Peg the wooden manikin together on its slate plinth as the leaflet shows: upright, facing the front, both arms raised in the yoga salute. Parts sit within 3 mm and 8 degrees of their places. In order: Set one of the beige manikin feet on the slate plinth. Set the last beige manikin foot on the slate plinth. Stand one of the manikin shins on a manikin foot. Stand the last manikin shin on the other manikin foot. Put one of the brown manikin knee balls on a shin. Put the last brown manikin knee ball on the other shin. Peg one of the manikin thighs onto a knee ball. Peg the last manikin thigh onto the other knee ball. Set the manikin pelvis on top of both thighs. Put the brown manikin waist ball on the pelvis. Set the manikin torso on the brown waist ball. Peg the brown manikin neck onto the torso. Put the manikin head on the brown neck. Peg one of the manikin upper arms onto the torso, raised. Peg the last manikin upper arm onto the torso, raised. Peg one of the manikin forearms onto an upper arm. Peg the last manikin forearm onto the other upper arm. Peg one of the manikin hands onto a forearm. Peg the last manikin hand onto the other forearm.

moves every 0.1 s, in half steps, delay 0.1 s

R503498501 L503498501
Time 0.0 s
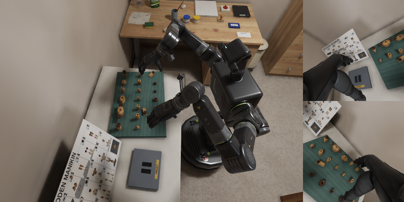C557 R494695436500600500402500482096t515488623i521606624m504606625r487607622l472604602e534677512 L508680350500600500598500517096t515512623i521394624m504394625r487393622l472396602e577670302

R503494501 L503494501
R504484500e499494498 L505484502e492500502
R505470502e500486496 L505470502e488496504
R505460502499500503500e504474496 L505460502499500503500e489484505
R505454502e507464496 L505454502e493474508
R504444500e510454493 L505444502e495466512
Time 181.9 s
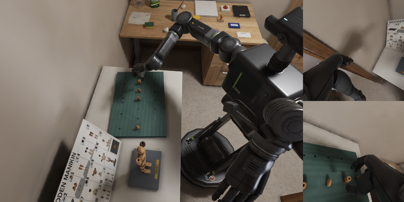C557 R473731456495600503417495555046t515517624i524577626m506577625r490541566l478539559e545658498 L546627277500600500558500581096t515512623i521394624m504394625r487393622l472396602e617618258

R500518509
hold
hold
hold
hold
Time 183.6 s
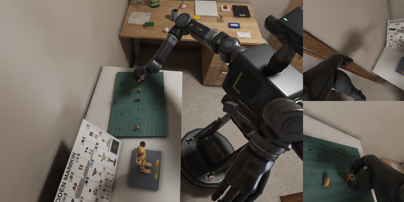C557 R473743459495600503417495555019t515530624i524563625m506564625r490541566l478539559e544660497 L546627276500600500558500581096t515512623i521394624m504394625r487393622l472396602e617618258

Rt499500500i500496500m500498500
Rt500505498i499498499m500498498
Rt501512496i499496498m500495497r500500497l501500497
Rt502515495i499495498m500494497
Rt501510497i499496499m500495499r500500497
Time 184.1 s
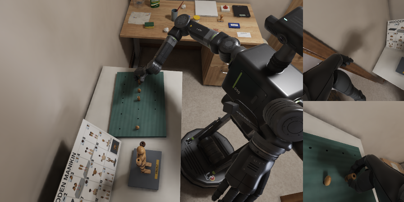C557 R473744459496600503417495555013t515533624i524559625m506561625r490541564l479539558e543661496 L546627276500600500558500581096t515512623i521394624m504394625r487393622l472396602e617618258

Rm500495498r500500497l501501497
hold
Ri499495498r500500497l500500498
Rr500500497l500500498
hold
hold
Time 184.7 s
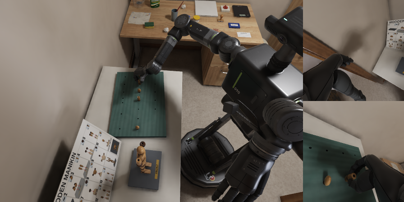C557 R473744459496600503417495555013t515533624i524559625m506561625r490540559l479540553e543661496 L546627276500600500558500581096t515512623i521394624m504394625r487393622l472396602e617618258

R502482499t501510497r500501498l500501499
R502462495
R497444481
R493434463r499501499l500501499e491488496
R489432434e472492480
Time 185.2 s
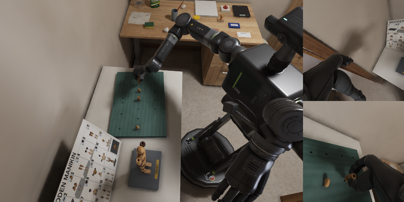C557 R472737457496600503417494555013t515533624i524559625m506561625r490541557l479541552e544660497 L546627277500600500558500581096t515512623i521394624m504394625r487393622l472396602e617618258

R483432412500498500500e455496464
R480440398500492500500t501511497m499494498r500501499
R479442396500488500500
R481446395500486500500
R481444395500484500500
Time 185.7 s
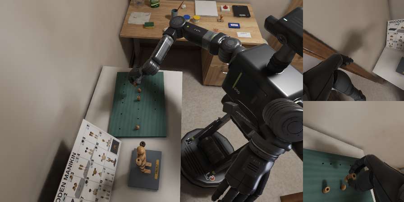C557 R468721434495600503414494550013t516533624i524559625m506561625r490543556l478542551e534659488 L546627276500600500558500581096t515512623i521394624m504394625r487393622l472396602e617618258

R483446394500482500500
R485448395500480500500e454490436
R489450394500478500500e457482437
R493448392500478500500
R500454393500478500500
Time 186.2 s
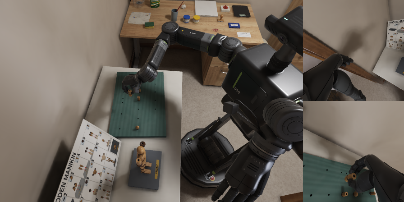C557 R463709407495600502406495535013t516533624i524559625m505561625r490543556l478542551e522657472 L546627276500600500558500581096t515512623i521394624m504394625r487393622l472396602e617617258

R503450391498476501500
R511456392498476501500
R519456392498476501500
R527454393500478500500e479480428
R530454395500478500500e482474424
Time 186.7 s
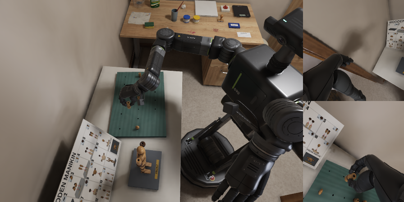C557 R465698379495600501401495515013t516533624i524559625m505561625r490543556l478542551e513654454 L546627276500600500558500581096t515512623i521394624m504394625r487393622l472396602e617618258

R533452396500478500500t500510497e485474425
R536458399500480500500e491478424
R541452399498480501500
R542452401498482501500
R542452401498484501500
